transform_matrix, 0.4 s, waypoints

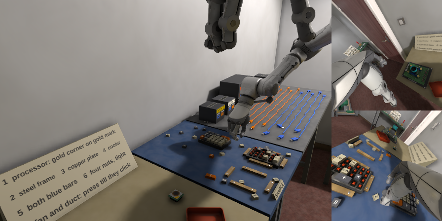R 308 -471 52, -1 0 -100, 91 41 0, 10, tips 17 32 123, 18 70 124, 7 46 80, -11 43 71. L 673 46 521, 0 0 -100, -100 0 0, 104, tips 9 10 133, 25 -112 135, 6 -113 135, -11 -113 131. Base. Camera 874 288 542, -28 -89 -36, -95 32 -4
right matrix: -0.411 0.912 -0.008 0.308 0.912 0.411 0.005 -0.471 0.008 -0.005 -1.000 0.052; gripper: 0.010; thumb: 0.017 0.032 0.123; index: 0.018 0.070 0.124; middle: 0.007 0.046 0.080; ring: -0.011 0.043 0.071
left matrix: 0.000 -1.000 -0.001 0.673 -1.000 0.000 0.002 0.046 -0.002 0.001 -1.000 0.521; gripper: 0.104; thumb: 0.009 0.010 0.133; index: 0.025 -0.112 0.135; middle: 0.006 -0.113 0.135; ring: -0.011 -0.113 0.131
base: 0.000 0.000 0.000

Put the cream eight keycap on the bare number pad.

right matrix: -0.313 0.950 -0.004 0.403 0.950 0.313 0.004 -0.586 0.005 -0.002 -1.000 0.051; gripper: 0.009; thumb: 0.016 0.033 0.123; index: 0.017 0.070 0.124; middle: 0.007 0.047 0.080; ring: -0.011 0.043 0.070
left matrix: 0.000 -1.000 -0.001 0.673 -1.000 0.000 0.001 0.047 -0.001 0.001 -1.000 0.521
